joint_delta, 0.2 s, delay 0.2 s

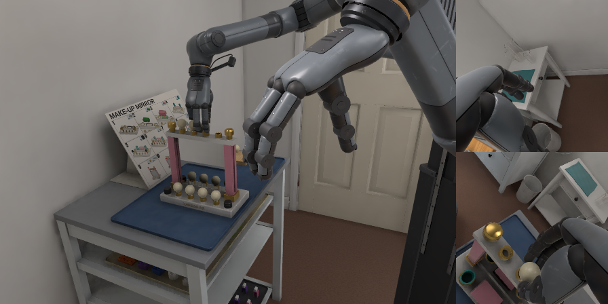R joints -6 75 -9 111 87 -65 -47, 439 -408 1045, -9 -22 -97, 45 86 -23, 25, tips 17 27 123, 25 68 125, 6 69 125, -14 43 56. L joints 5 1 -12 140 -7 -108 10, 453 204 1199, 0 0 -100, -100 0 0, 96, tips 17 13 122, 29 -106 123, 6 -107 125, -18 -107 121. Torso joints 868. Camera 627 521 1346, -24 -89 -38, -96 28 -4

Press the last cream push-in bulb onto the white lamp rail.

R468534562529535484521514t500492501i500507500m500506499r500498508 L499500500501500500500500
